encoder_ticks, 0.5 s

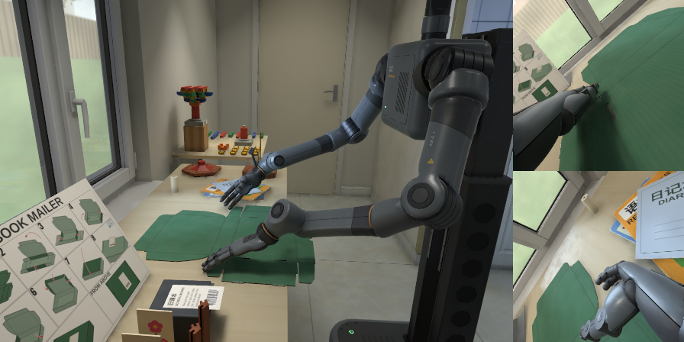R joints 11 37 -30 82 55 -25 95, 627 -213 764, 39 87 -29, 60 -48 -64, 75, tips 17 1 124, 28 92 125, 6 93 125, -17 94 121. L joints 12 32 -50 84 -7 -43 64, 547 168 683, 6 1 -100, -100 3 -6, 29, tips 58 -103 74, 33 -143 96, 6 -153 101, -22 -145 97. Torso joints 688. Base. Camera 467 1025 1242, 5 -96 -29, -100 -6 1
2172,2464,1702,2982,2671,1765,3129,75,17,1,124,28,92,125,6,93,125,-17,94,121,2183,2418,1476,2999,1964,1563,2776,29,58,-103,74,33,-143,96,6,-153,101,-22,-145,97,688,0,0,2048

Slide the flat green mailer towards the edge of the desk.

2215,2501,1712,2966,2860,1760,3036,75,17,1,124,28,92,125,6,93,125,-17,93,121,2156,2477,1469,3121,2016,1529,2722,26,58,-103,74,33,-142,97,6,-150,105,-22,-144,98,688,0,0,2048
